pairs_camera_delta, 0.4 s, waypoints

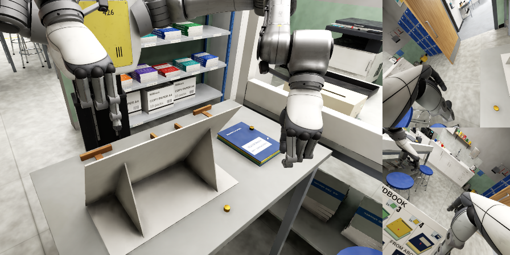R -162 -33 439, -4 84 55, 64 44 -63, 71, tips 9 -10 133, 17 107 136, 7 47 81, -11 43 72. L 201 65 521, -5 84 54, 18 -53 83, 15, tips 16 -29 122, 18 -72 123, 7 -47 80, -11 -43 71. Base. Camera 565, 4 -84 -55

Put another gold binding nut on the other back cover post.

R: position x=+0 y=-2 z=+1 rotation rx=-0.1 ry=+0.0 rz=+0.1 grip=+1 thumb thumb_x=+1 thumb_y=+0 thumb_z=+0 index index_x=+0 index_y=+5 index_z=-2 middle middle_x=+0 middle_y=+0 middle_z=+0 ring ring_x=+1 ring_y=+0 ring_z=+0 | L: position x=+0 y=-2 z=+1 rotation rx=-0.1 ry=+0.0 rz=+0.0 grip=-1 thumb thumb_x=+0 thumb_y=+0 thumb_z=+0 index index_x=+0 index_y=+1 index_z=+0 middle middle_x=+0 middle_y=+0 middle_z=+0 ring ring_x=+0 ring_y=+0 ring_z=-1 | base forward=+34 left=-8 turn_left=-3.8
